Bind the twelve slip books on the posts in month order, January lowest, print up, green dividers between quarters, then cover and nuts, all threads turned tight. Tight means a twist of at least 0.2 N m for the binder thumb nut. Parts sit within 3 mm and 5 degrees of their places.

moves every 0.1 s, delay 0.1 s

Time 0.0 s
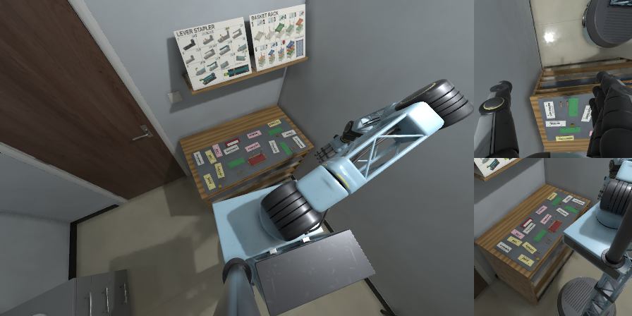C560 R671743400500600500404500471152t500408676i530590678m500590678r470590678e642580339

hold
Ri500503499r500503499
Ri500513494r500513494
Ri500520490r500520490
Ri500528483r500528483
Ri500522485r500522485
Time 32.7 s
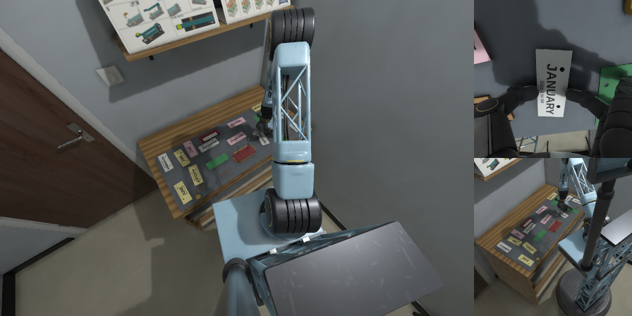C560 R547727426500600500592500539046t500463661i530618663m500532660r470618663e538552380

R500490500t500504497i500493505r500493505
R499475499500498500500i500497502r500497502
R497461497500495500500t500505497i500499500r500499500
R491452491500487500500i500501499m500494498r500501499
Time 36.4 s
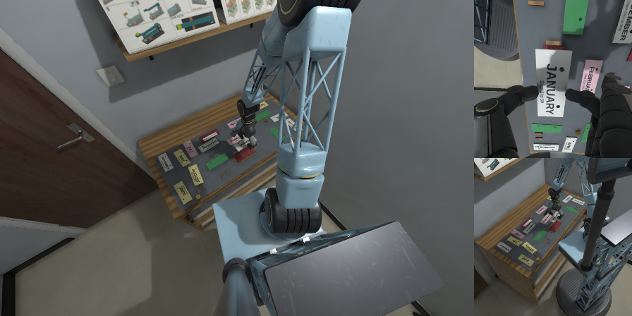C560 R514695392500600500441500581046t500462660i530603674m500532660r470603674e538521349

R500522500
R500532500
R500538500
R500539500
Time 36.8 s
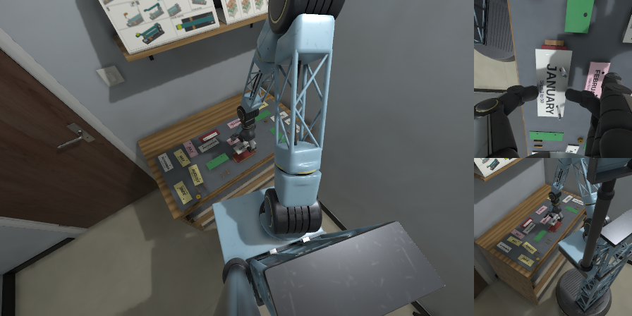C560 R514706392499600500441500581046t500462660i530603674m500532660r470603674e535527356

R500537499
R500535499
R501526500501500499500
R500515500t500504499i500504497m500495499r500504497
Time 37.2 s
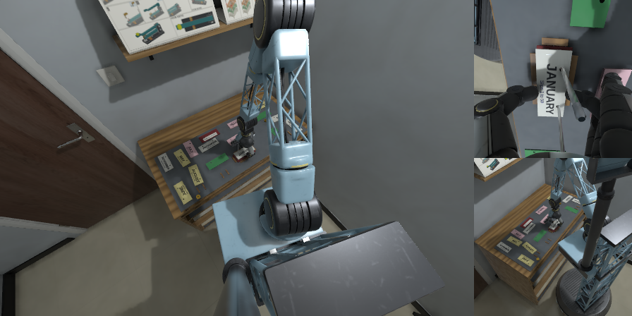C560 R514722392499600499441500581046t500462660i530603674m500532660r470603674e528539368

Rt500501500i500502499m500498500r500502499
R500499500500500500500t500500501i500501500m500501500r500501500
R500498500t500499500
R500497500t500499501m500502500
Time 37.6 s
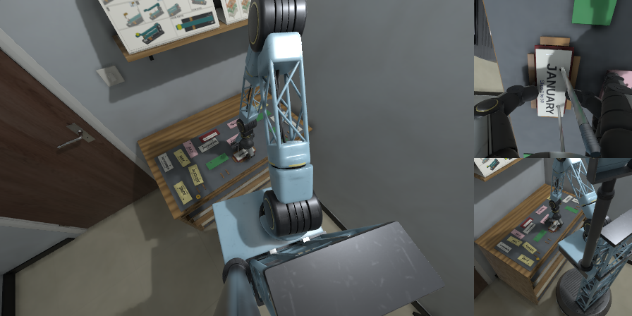C560 R514723392500600500441500581046t500462660i530603673m500532660r470603674e525542370

Rt500497503i500503498m500503500r500503498
Rt500497504i500512492m500505504r500512492
Rt500499501i500516489r500516488
Rt500501498i500514489r500514489
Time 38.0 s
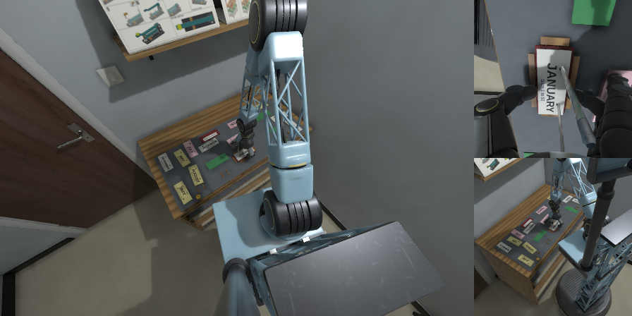C560 R514723392500600500441500581053t500459663i530610669m500536662r470610669e526541369

R500499500i500510491r500509492
R500494500i500509493r500509493
R500487500t500500501i500509492
R498476503t500500501i500505496r500507494
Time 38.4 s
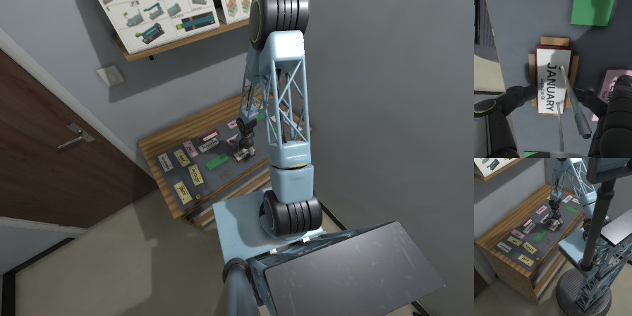C560 R514721392500600500441500581053t500461661i530621661m500538664r470618663e526540369

R495469508i500503498e518479482
R488476519r500505496e515488490
R481488531500499500500e506501502
R473497543r500503497e498512512
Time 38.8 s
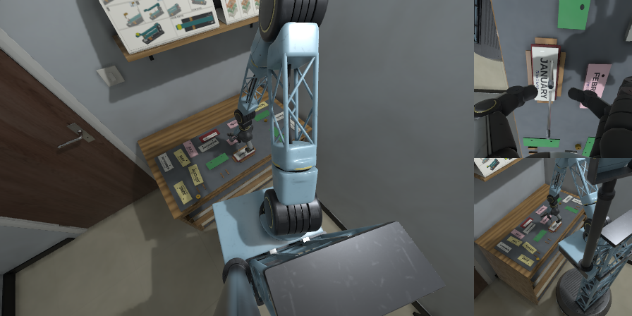C560 R509710400500600500441500581054t500460663i530624658m500538664r470624658e531534364

R470499548499498500500i500501499e495517516
R473500542
R479501533
R488500519
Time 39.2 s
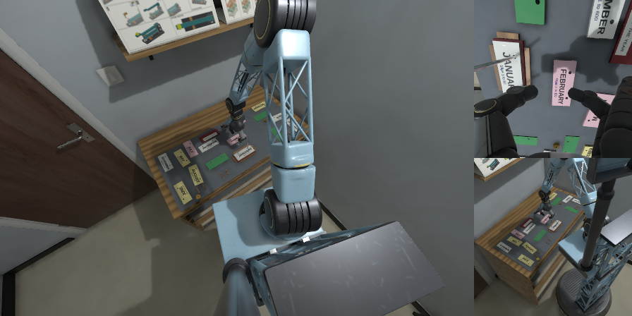C560 R499710416501600499439501580054t500461663i530623658m500538664r470624657e529540369

R495500508501500501500
hold
hold
R500500500
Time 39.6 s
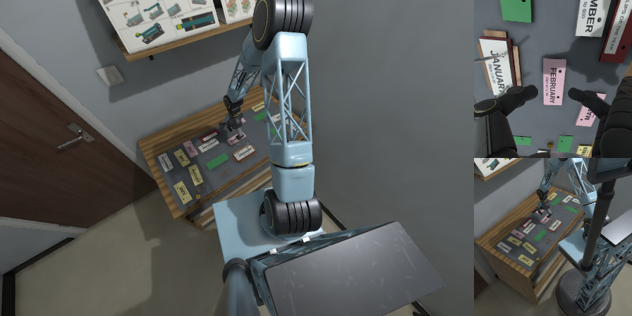C560 R497710420500600500439500580054t500461663i530623658m500538664r470625657e529542371

hold
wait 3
R501520502
R502539504500499500500
R502539503
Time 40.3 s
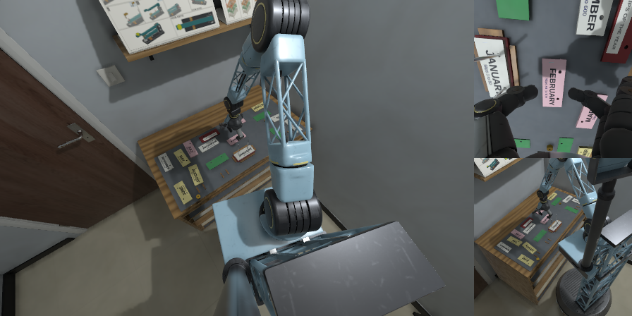C560 R497716421500600500439500579054t500461663i530623658m500538664r470625657e528544373

R502523502
R501510499
R500504500t500501497m500498497
R500503500t500505495m500495496
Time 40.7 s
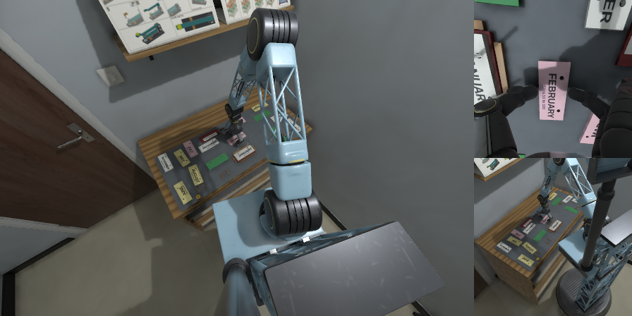C560 R497725421500600500439500579053t500461663i530623658m500538664r470625657e526552378

R501503499
Rm500495498
R500501500
Rt500501500m500497500
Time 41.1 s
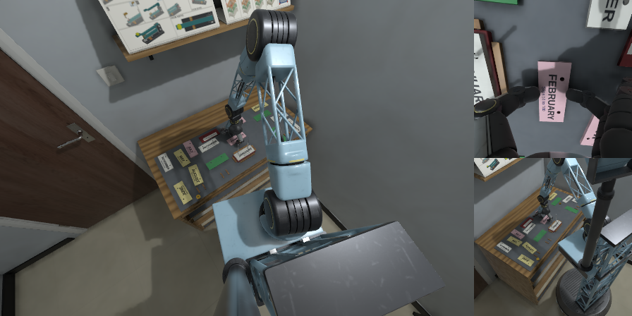C560 R498726421500600500439500579043t500465657i530623658m500532660r470625657e525553379

Rt500501501
Rt500502501
Rt500503500
Rt500502500
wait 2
R500496500t500498500m500502500
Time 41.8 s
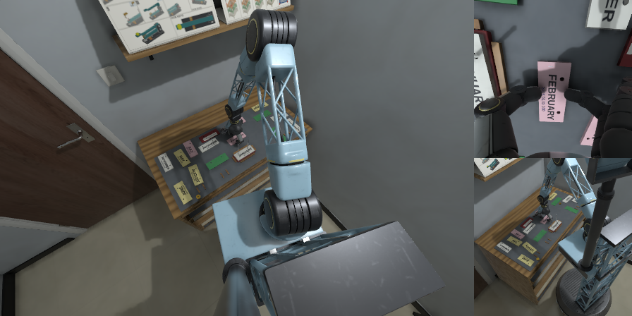C560 R498726421500600500439500579039t500468658i530623658m500530660r470625657e525553379

R500492500t500494501m500506501
R500482500t500493504m500507504
R500473500t500494504m500506504
R500469500
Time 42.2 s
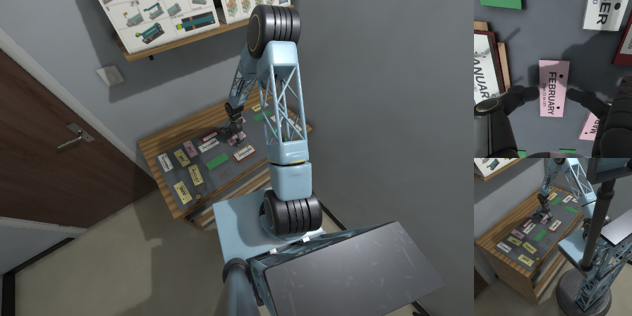C560 R498720421500600500439500579049t500463660i530623658m500536663r470625657e526550377

R500473500
R500483501
R500492500
hold
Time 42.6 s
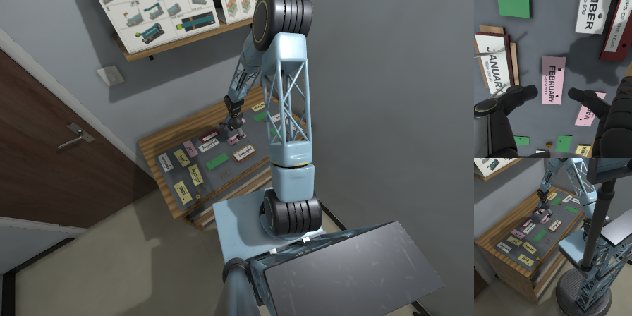C560 R498711421500600500439500579054t500461662i530623658m500537664r470625657e529543372

hold
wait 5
R500505500
R500513500
R500525500
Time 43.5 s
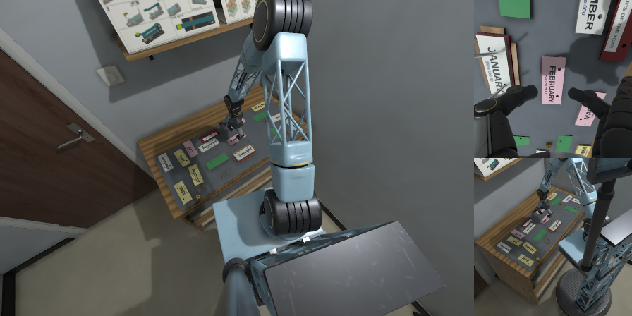C560 R498711421500600500439500579054t500461662i530623658m500537664r470625657e529543372

R500533500
R500529500
R500519500t500502497m500498497
R500509500t500506496m500495496
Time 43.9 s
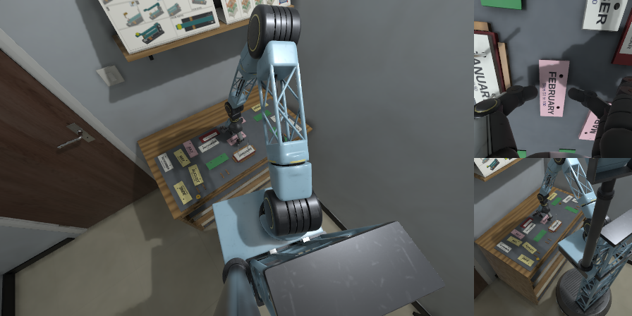C560 R498723421500600499439500579054t500461662i530623658m500537664r470625657e526551377

R501505500m500495496
Rm500496498
Rt500501499m500496499
Rm500497500
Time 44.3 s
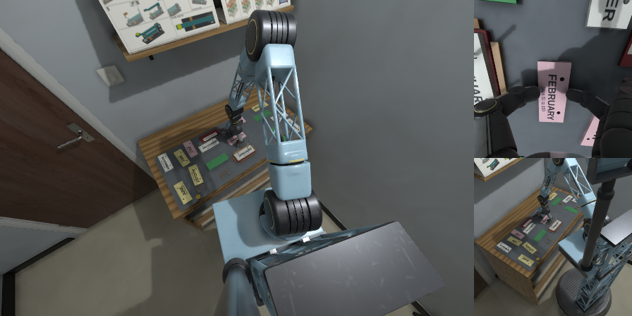C560 R498726421500600500439500579043t500466658i530623658m500532660r470625657e525553379

Rt500501500
Rt500503500m500499500
Rt500502500
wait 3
R500497500t500498500m500502500
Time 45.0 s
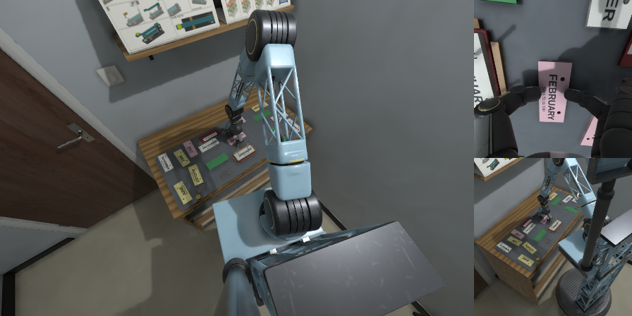C560 R498726421500600500439500579039t500468658i530623658m500530660r470625657e525553379

R500491500t500495502m500506502
R501480501t500494503m500508504
R504471502t500495503m500506504
R508468506
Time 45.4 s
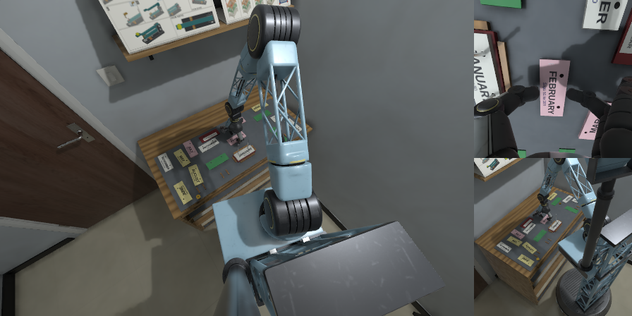C560 R498720421500600500439500579049t500463660i530623658m500536663r470625657e526550377

R510472508
R507482506
R503491503
hold
